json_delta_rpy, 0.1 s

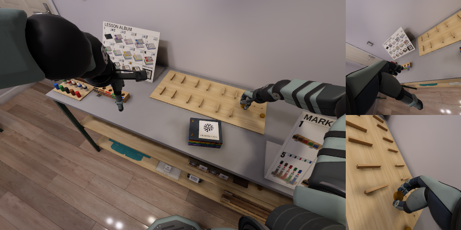R 580 -489 875, 1 0 -100, 98 -21 1, 20, tips 12 22 104, 20 55 105, 5 54 105, -9 35 51. L 476 61 1152, 0 0 -100, -100 0 0, 81, tips 13 10 103, 18 -89 104, 3 -89 105, -11 -90 102. Base. Camera 129 -18 1457, 62 -13 -77, -21 -98 0

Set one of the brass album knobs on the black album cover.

{"right": {"position": {"x": -1.0, "y": 15.6, "z": 1.2}, "rotation": {"roll": 0.0, "pitch": 0.2, "yaw": 4.1}, "grip": 0.06, "ring": {"ring_x": 0.0, "ring_y": 0.0, "ring_z": -1.0}}}
